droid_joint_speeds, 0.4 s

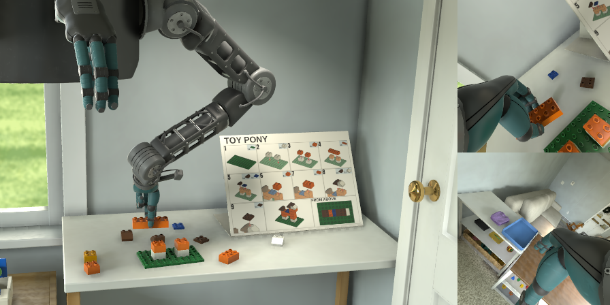R joints 95 28 -78 88 -118 86 -121, 632 -72 1355, 0 0 -100, 100 0 0, 96, tips 15 -12 123, 21 106 124, 4 106 125, -13 107 122. L joints -26 55 -67 124 26 -84 -125, -92 239 867, -1 0 -100, 96 -27 -1, 25, tips 15 -25 124, 24 -65 125, 8 -65 125, -10 -43 56. Torso joints 635. Base. Camera 1579 -300 1535, -88 40 -26, 41 91 3

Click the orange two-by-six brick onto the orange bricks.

[0.00, 0.00, 0.00, 0.01, 0.00, 0.00, 0.00, 0.00, 0.000, 0.000, 0.000, 0.000, 0.000, 0.000, 0.000, 0.000, 0.000, 0.000, 0.000, 0.000, 0.15, 0.22, 0.32, -0.03, 0.57, 0.18, -0.07, 0.89, 0.000, 0.000, 0.000, 0.000, 0.000, 0.000, 0.000, 0.000, 0.000, 0.000, 0.000, 0.000, 0.002, 0.000, 0.000, 0.000]
